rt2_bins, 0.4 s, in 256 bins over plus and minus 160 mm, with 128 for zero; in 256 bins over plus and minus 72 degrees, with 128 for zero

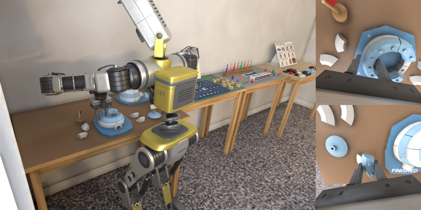R 372 -234 103, 0 0 -100, 100 10 0, 32. L 354 137 58, 1 1 -100, -14 -99 -1, 44. Base. Camera -666 698 701, 64 -63 -44, -69 -73 5

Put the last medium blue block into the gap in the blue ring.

0 117 208 130 128 128 181 193 138 161 161 128 128 128 124 128 128 128
